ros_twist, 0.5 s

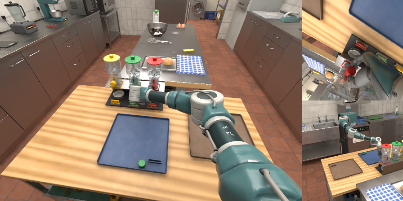R 761 -314 162, 76 -65 2, 2 -1 -100, 25, tips 15 28 124, 23 68 125, 7 66 125, -10 43 56, -22 41 51. Base. Head -23 42. Camera 131 -36 677, 68 -29 -67, -39 -92 0

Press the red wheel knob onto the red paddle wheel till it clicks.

twist: {linear: {x: -0.008, y: 0.005, z: 0.001}, angular: {x: 0.00, y: 0.00, z: 0.00}}
gripper: {position: 0.010}
thumb: {thumb_x: 0.000, thumb_y: 0.000, thumb_z: 0.000}
index: {index_x: 0.000, index_y: 0.000, index_z: 0.000}
middle: {middle_x: 0.000, middle_y: 0.000, middle_z: 0.000}
ring: {ring_x: 0.000, ring_y: 0.000, ring_z: 0.000}
little: {little_x: 0.000, little_y: 0.000, little_z: 0.000}
cmd_vel: {linear: {x: 0.000, y: 0.000}, angular: {z: 0.000}}
head: {pan: 0.00, tilt: 0.00}
